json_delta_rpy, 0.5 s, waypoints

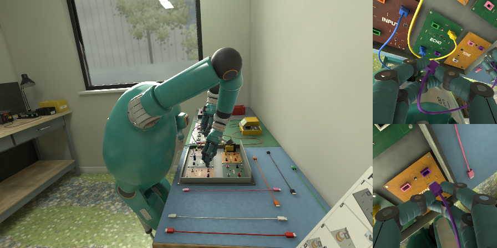R 272 -125 81, -35 -23 -91, -42 -83 37, 0, tips 0 -7 143, 12 15 148, -12 -4 141. L 263 42 156, -28 -26 -93, 42 -90 13, 0, tips 0 7 143, 12 -14 148, -12 3 141. Base. Camera 305 -937 501, -13 95 -28, 99 11 -8

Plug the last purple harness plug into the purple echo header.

{"right": {"position": {"x": -0.1, "y": 0.1, "z": -9.6}, "rotation": {"roll": 0.1, "pitch": -0.1, "yaw": -0.3}, "thumb": {"thumb_x": 0.0, "thumb_y": 26.1, "thumb_z": -16.9}, "index": {"index_x": 0.0, "index_y": -30.0, "index_z": -15.6}, "middle": {"middle_x": 0.0, "middle_y": -11.9, "middle_z": -7.1}}, "left": {"position": {"x": -5.1, "y": -3.9, "z": -11.3}, "rotation": {"roll": -0.5, "pitch": 0.2, "yaw": -2.2}, "thumb": {"thumb_x": 0.0, "thumb_y": -27.3, "thumb_z": -18.5}, "index": {"index_x": 0.0, "index_y": 31.1, "index_z": -16.5}, "middle": {"middle_x": 0.0, "middle_y": 12.8, "middle_z": -8.1}}, "base": {"forward": -0.2, "left": 0.0, "turn_left": 0.0}}
